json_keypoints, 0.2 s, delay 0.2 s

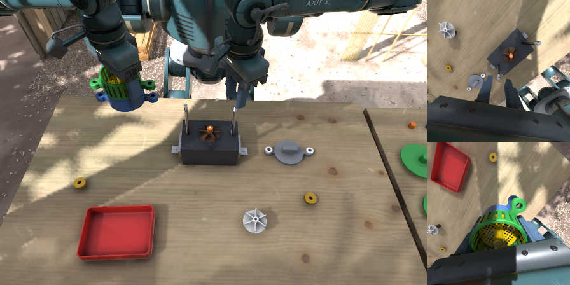R 391 -175 223, 1 0 -100, -71 -70 -1, 78. L 395 61 213, -1 0 -100, -84 -54 1, 27. Base. Camera 822 7 640, -58 1 -81, -1 100 2
{"right": {"points": [389.4, -175.2, 342.7, 425.2, -140.9, 223.0, 355.9, -209.6, 222.4]}, "left": {"points": [395.9, 60.5, 332.9, 374.8, 48.4, 213.0, 414.5, 73.6, 212.7]}, "base": [0.0, 0.0, 0.000]}

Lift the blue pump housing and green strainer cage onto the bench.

{"right": {"points": [390.0, -212.3, 255.1, 422.2, -181.7, 135.3, 360.1, -243.5, 134.9]}, "left": {"points": [394.4, 7.3, 296.8, 375.8, -9.0, 177.1, 410.1, 23.2, 176.6]}}
